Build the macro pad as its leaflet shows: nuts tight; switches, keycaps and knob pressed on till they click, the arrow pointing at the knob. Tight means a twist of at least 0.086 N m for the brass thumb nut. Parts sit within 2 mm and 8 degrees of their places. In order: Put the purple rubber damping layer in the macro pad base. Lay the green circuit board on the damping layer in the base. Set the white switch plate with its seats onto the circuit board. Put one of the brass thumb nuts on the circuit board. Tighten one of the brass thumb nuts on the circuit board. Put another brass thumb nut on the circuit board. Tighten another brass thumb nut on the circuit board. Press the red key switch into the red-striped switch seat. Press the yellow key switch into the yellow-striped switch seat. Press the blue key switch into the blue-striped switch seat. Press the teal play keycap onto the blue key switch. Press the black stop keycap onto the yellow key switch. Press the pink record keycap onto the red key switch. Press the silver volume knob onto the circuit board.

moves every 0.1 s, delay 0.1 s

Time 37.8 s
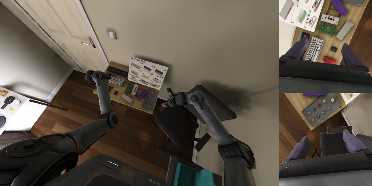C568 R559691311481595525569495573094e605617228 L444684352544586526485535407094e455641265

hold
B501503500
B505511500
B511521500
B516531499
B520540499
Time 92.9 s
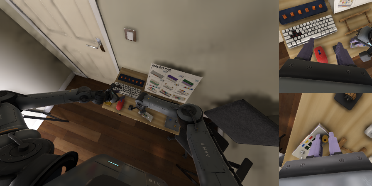C569 R504721291500600500465500594022e555607261 L464680316546581537563500423060e363593274

R499495500
hold
hold
hold
hold
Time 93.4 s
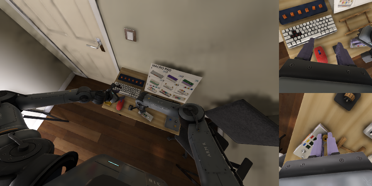C569 R504719291500600500465500594015e556606262 L464680316546581537563500423060e363593274

R500500500500504500500
R500500500500524500500
R499500500500546500500
R499500500500555500500
R500500500500556500500
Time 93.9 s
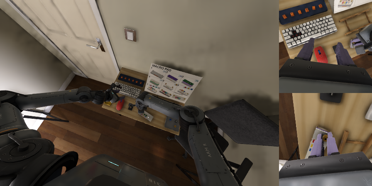C569 R504719291500600500512500599015e557609260 L464680316546581537563500423060e363593274

R500500500500556500500
R500500500500556500500
R500500500500556500500
R500500499500557500500
R500500499500556500500
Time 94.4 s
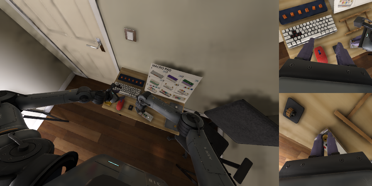C569 R504719291500600500593500536015e559618253 L464680316546581537563500423060e363593274

R500500500500556500500
R500501500500556500500
R500501500500556500500
R499501500500556500500
R499501500500557500500e494517484
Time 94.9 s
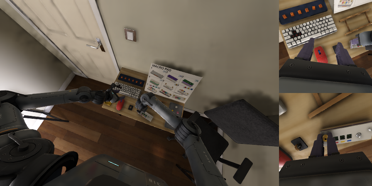C569 R504719291500600500575500434015e559627246 L464680316546581537563500423060e363593274

R498501500500557500500
R498501500500556500500
R498501501500556501500
R498501501500556501500
R498501501501556500500
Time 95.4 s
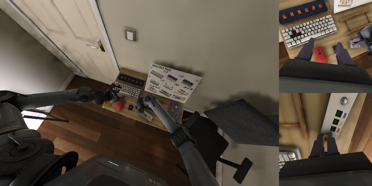C569 R504719291500600500476500403015e555635238 L464680316546581537563500423060e363593274

R498501501501556500500
R498501502501556501500
R498501502501556501500
R498501502500557500500
R498501502500557500500
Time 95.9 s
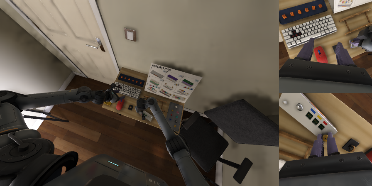C569 R504719291500600500403500475015e549643227 L464680316546581537563500423060e363593274

R498501502501556500500
R499501502501556501500
R499501501501556501500
R500501501501556500500
R500501501500557500500
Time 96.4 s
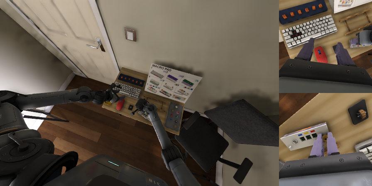C569 R504719291500600500433500574015e542649214 L464680316545581537563500423060e363593274

R500501501500557500500
R500501500500556500500
R500501500500552500510
R500501499500532500507
R500501499501511500500
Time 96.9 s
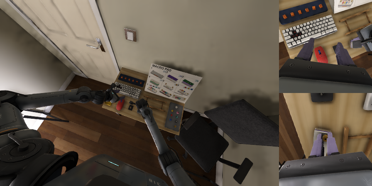C569 R504719291500600500528500596015e538650209 L464680316545581537563500423060e363593274

hold
R499498501500495500500
R499494502500475500500
R500490501500454500500
R501493500500445500500e506498509
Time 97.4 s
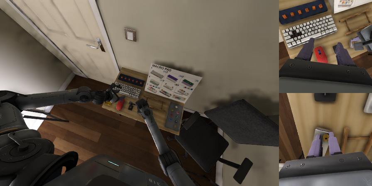C569 R504718291500600500506500600022e538650208 L464680316545581537563500423060e363593274

R500498500500444500500
R500500501500444500500
R500500500499444500500
R500500500499444500500
R500500500499444501500e507493519
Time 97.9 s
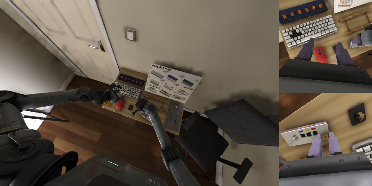C569 R504717291501600500414500551022e542649214 L464680316545581537563500423060e363593274

R500500500500444501500
R500500501500444500500
R500500500499445500500
R500500500499445500500
R500500500500445500500
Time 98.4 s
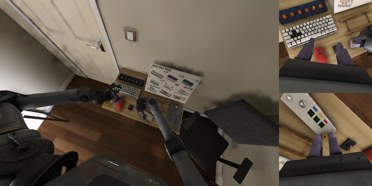C569 R504717291500600500414500448022e547644225 L464680316545581537563500423060e363593274

R500500500500444500500
R500500500500444500500
R500500500500444500500
R501500500499444500500
R500500500499444500500
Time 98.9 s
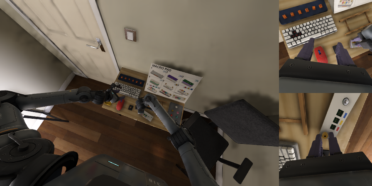C569 R504717291500600500506500400022e555637236 L464680316546581537563500423060e363593274

R499499501500444500500
R500500500500444500500
R500500500500444500500
R500500500500444500500
R499499500500444500500
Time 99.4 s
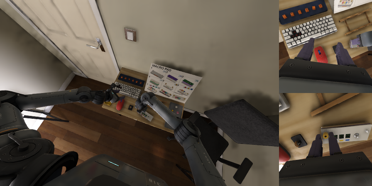C569 R504717291500600500586500449022e558628245 L464680316546581537563500423060e363593274

R500499500500444500500
R500500500500444501500
R500500500499443500500
R500500500500444500500
R499500500500444500500
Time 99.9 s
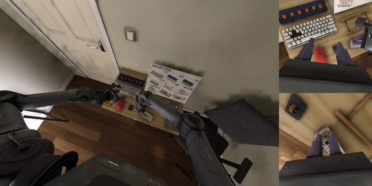C569 R504717291500600500579500562022e560620252 L464680316546581537563500423060e363593274

R501500500500444500500
R500500500500444500500
R500505500500444500500
R499509500499449500500
R500506500499469500500
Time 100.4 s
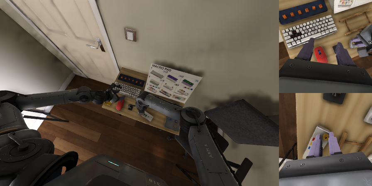C569 R504719291500600500484500599022e558611259 L464680316545581537563500423060e363593274

R500502500500488500500
hold
hold
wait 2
R500499500
R499499501500500501478
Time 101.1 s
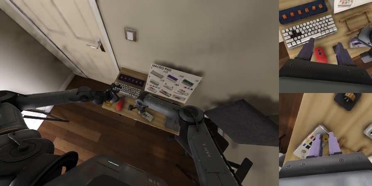C569 R504720291500600500465500594022e556609260 L464680316546581537563500423060e363593274

hold
hold
hold
hold
hold
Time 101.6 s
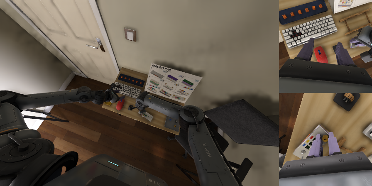C569 R503720291499600500465500594016e557609260 L464680316546581537563500423060e363593274

R500500500500504500500
R500500500500524500500
R500500500500546500500
R500500500500555500500e504520488
R500500500500556500500
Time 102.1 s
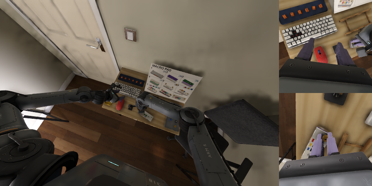C569 R503720291500600500501500600015e558612258 L464680316545581537563500423060e363593274

R500500500500556500500
R500500499500556500500
R500500499500556500500
R500500500500556500500
R500500500500556500500
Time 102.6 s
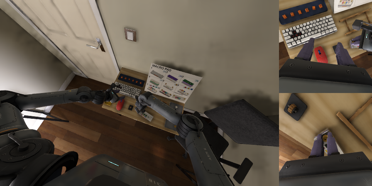C569 R503720291500600500589500546015e559622251 L464680316546581537563500423060e363593274

R500500500500557500500
R500500500500557500500
R499500500500556500500
R499500500500556501500
R498500500500556501500
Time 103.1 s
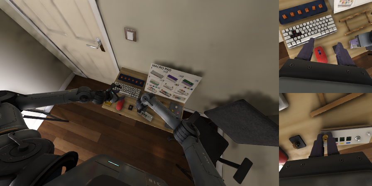C569 R504720291500600500582500442015e557630244 L464680316546581537563500423060e363593274

R498500500500556500500e491516482
R498500501500556500500
R497500501500556501500
R497500501500557501500
R497500501501557501500
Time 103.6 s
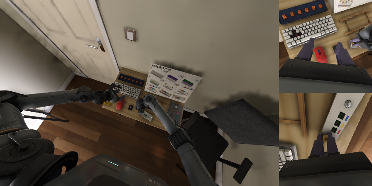C569 R504720291500600500488500401015e553638235 L464680316546581537563500423060e363593274

R497501502501556501500
R497501502500556501500
R498501502500556501500
R498501502501556500500
R499501502501557500500
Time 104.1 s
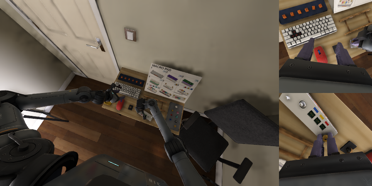C569 R504720290500600499406500465015e546645222 L464680316546581537563500423060e363593274

R499501502501557501500
R499501502500557501500
R500501502500556500500
R500501502501556500500
R501501501501556500500
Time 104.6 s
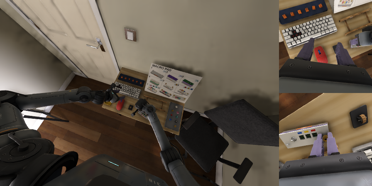C569 R503720291500600499426500567015e541649212 L464680316545581537563500423060e363593274

R501501501500556500500
R501501500500557500500
R501501500500553500510
R501501499500532500507
hold
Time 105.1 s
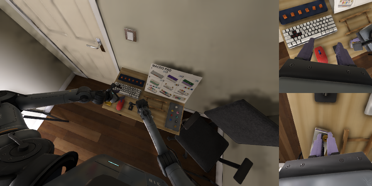C569 R503720291499600500523500597015e536650208 L464680316545581537563500423060e363593274

R501501499500501499500
R500499501501496499500
R499493502501475500500
R499490501500454500500
R501493500500445500500
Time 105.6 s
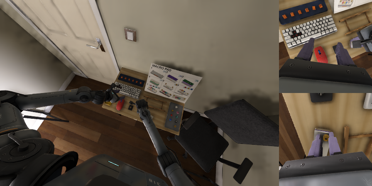C569 R503719291500600500516500599022e537650208 L464680316545581537563500423060e363593274

R500497501500444501500e507499508
R500500500500444500500
R500500500500444500500
R499500500499444500500
R500500500499444500500
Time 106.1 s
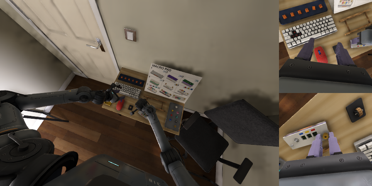C569 R503717291500600501420500561022e541649212 L464680316546581537563500423060e363593274

R501500501500444500500
R500500500500444500500
R500500500499444500500
R499500500499444500500e511488525
R500500500500445500500
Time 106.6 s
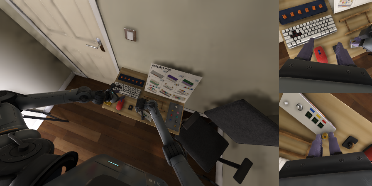C569 R503717291500600500409500458022e545646221 L464680316545581537563500423060e363593274

R501500500500445500500
R500500500499444500500
R500500500499444500500
R499500501500444500500
R500500500500444500500
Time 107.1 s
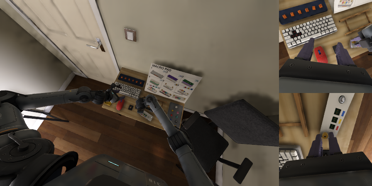C569 R503717291500600500495500400022e553639234 L464680316545581537563500423060e363593274

R500500500499444500500
R500500500499444500500
R500499500500444501500
R500499500500444501500
R500500500500444500500
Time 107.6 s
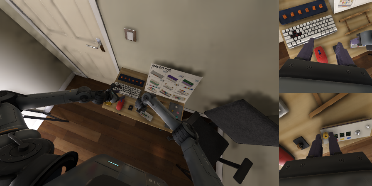C569 R503717291500600500586500449022e558631243 L464680316545581537563500423060e363593274

R499500501500444500500
R499500500500444500500
R500500500500444500500e503488510
R500499500500444500500
R500499500500444501500
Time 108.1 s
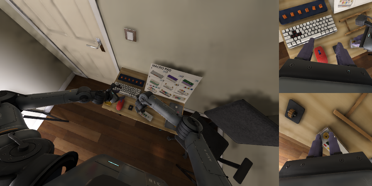C569 R503717291500600500585500553022e559623250 L464680316546581537563500423060e363593274

R500500501500444501500
R500501500500444500500
R500505500500444500500
R500509500500449500500
R500506500500468500500
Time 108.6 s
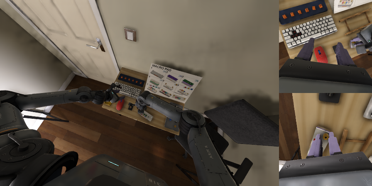C569 R503718291500600500493500600022e559614257 L464680316545581537563500423060e363593274

R500502500500488500500
hold
hold
hold
hold
R499499500500501500478
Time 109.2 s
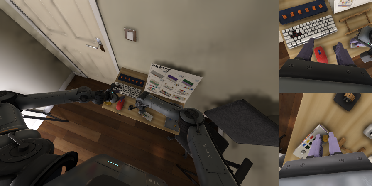C569 R503720291500600500465500594022e557612258 L464680316546581537563500423060e363593274

hold
hold
hold
hold
hold
R500500501500504500500
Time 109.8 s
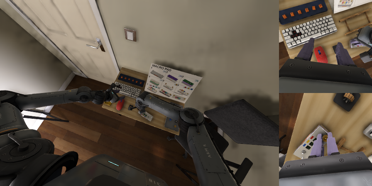C569 R503720291500600500466500594015e557612258 L464680316546581537563500423060e363593274

R500500501500524500500
R500500501500545500500
R500501500500554500500
R500501499500556500500e503519485
R500501499500557500500
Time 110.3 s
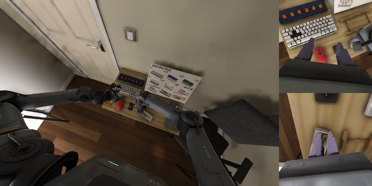C569 R503720291500600500522500598015e558617255 L464680316546581537563500423060e363593274

R500501499500556500500
R500501499500556500500
R500501498500557500500
R500501498500556500500
R499501498500556500500
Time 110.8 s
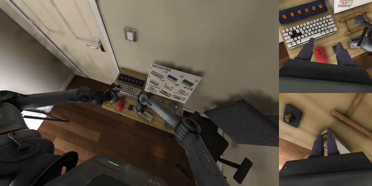C569 R503720291500600500597500525015e558626247 L464680316546581537563500423060e363593274

R499501499500557500500
R499501499500556501500
R498501499500556501500
R498501499500556501500e490517481
R497501499500556501500
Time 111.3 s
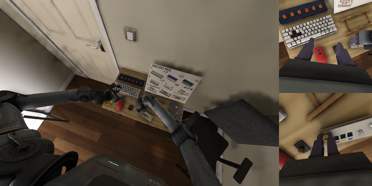C569 R504720291500600500567500426015e556634240 L464680316546581537563500423060e363593274

R497501500500556501500
R497501500500557501500
R497501501500557501500
R497501501500556501500
R497501501501556501500
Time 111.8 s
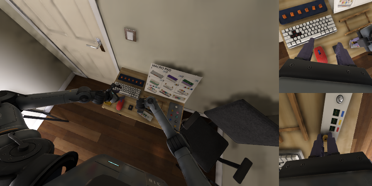C569 R504720291501600500476500403015e549642228 L464680316546581537563500423060e363593274

R497501502501557501500
R497501502500557501500
R498501501500557501500
R498501501500557501500
R499501501500557501500
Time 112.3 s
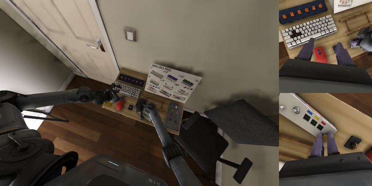C569 R503720291500600500401500486015e543648216 L464680316546581537563500423060e363593274

R499501500501557500500
R499501500501557500500
R499501500501556500500
R499501500500557500500
R499501500500557500500
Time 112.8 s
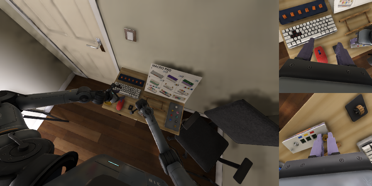C569 R503720291500600500441500581015e539650209 L464680316546581537563500423060e363593274

R499501500500557500500
R500501500501553499500e496500499
R500500500501533499500
R500500499500512500500
hold
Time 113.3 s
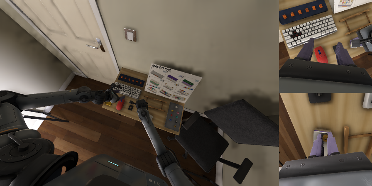C569 R503720291500600500530500595015e535650208 L464680316545581537563500423060e363593274

hold
R499500499500500500510
R499500499500500500507
hold
hold
hold
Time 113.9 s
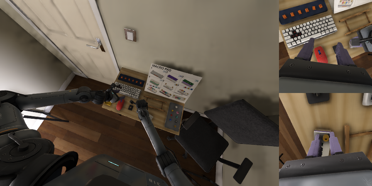C569 R503720291500600500532500595025e535650208 L464680316546581537563500423060e363593274

R500500501
R501492501500498500500
R502477500500496500500
R514472494500487500506
R535481484500474500500
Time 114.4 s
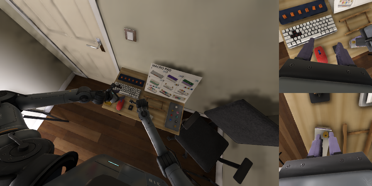C569 R504714291500600501526500596022e536650207 L464680316546581537563500423060e363593274

R549491477500463500500
R553496476499456500500
R551499477499452499500
R548500479500451499500
R547501479500451500500
